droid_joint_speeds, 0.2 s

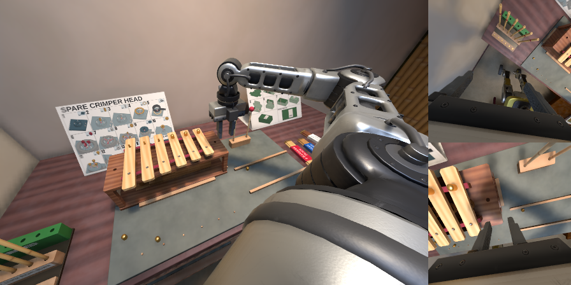R joints 97 84 -93 113 -88 93 52, 364 -393 209, 1 0 -100, -39 -92 -1, 36. L joints -14 136 37 95 136 -99 30, 371 291 454, 0 0 -100, 0 -100 0, 110. Torso joints 479. Base. Head -46 40. Camera 99 -61 522, 53 -55 -64, -72 -70 0

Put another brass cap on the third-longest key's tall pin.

[-0.19, 0.69, -0.06, 0.28, -0.16, -0.21, -0.42, 0.68, 0.00, 0.00, 0.00, 0.00, 0.00, 0.00, 0.00, 0.00, 0.000, 0.000, 0.000, 0.00, 0.00, 0.00]
